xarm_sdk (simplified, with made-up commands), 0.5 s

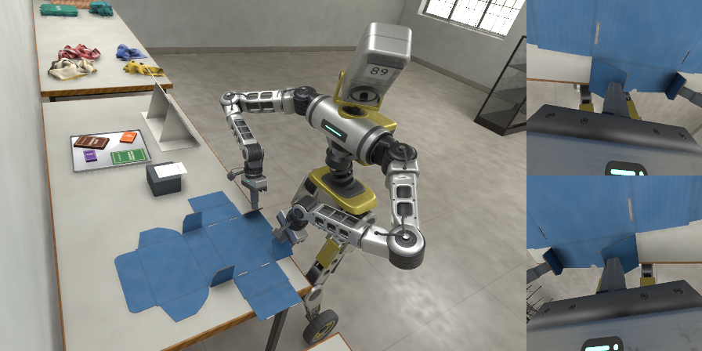R 317 -94 66, 1 31 -95, -5 -95 -31, 0. L 326 91 66, -2 -31 -95, -5 -95 31, 0. Base. Camera 922 635 892, -53 -62 -58, -82 56 14
right.set_servo_cartesian([316.7, -93.5, 66.3, -161.8, 0.2, -3.2])
right.set_gripper_position(0)
left.set_servo_cartesian([326.3, 91.0, 66.1, 161.9, 0.0, -3.2])
left.set_gripper_position(0)
base.move(0.0, 0.0, 0.0)

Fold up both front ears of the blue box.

right.set_servo_cartesian([318.3, -65.3, 20.0, -160.1, -0.2, -3.3])
left.set_servo_cartesian([325.1, 63.5, 20.1, 159.9, -0.1, -3.2])
base.move(0.1, -0.1, 0.0)
